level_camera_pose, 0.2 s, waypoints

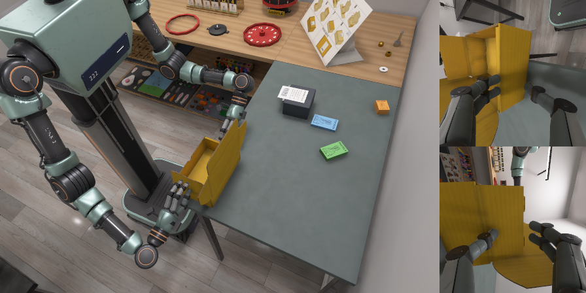R -209 822 427, 47 -11 87, -6 -99 -10, 51, tips 0 -33 146, 12 35 146, -12 35 147. L -70 881 663, -35 65 -67, 32 76 57, 39, tips 0 28 145, 12 -28 147, -12 -28 147. Base. Camera 1764, -9 81 58, 99 11 0
R448705357547489587494401490051t500500500i500500500m500500500 L483720416465565433532576557039t500500500i500500500m500500500 B500500500

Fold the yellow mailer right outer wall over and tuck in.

R448711357548496588497400497053t500498500i500499500 L482723416465567434532574559024i500514497m500510499
